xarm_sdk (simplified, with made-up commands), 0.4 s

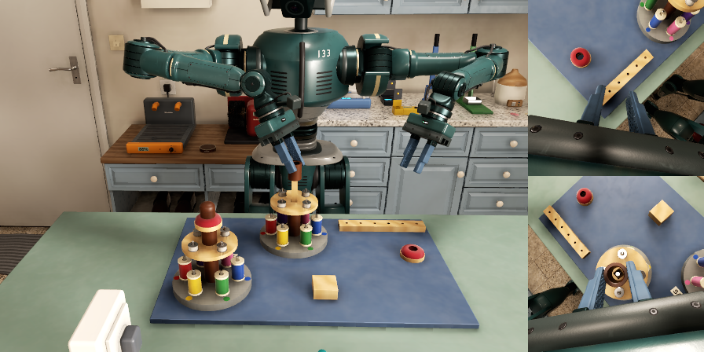R 445 -26 216, 25 43 -87, 87 -50 0, 30. L 384 264 189, 27 -38 -88, -82 -57 0, 31. Base. Camera 1435 -66 643, -91 -3 -42, -3 100 -1
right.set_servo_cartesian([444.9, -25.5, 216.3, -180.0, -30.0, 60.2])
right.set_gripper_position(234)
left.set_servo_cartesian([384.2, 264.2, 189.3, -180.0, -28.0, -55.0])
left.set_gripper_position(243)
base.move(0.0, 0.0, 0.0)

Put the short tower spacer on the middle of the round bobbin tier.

right.set_servo_cartesian([445.1, -25.6, 181.4, -180.0, -30.0, 60.1])
right.set_gripper_position(1)
left.set_servo_cartesian([384.2, 264.1, 189.3, -180.0, -28.0, -55.0])
base.move(-0.1, -0.1, 0.0)
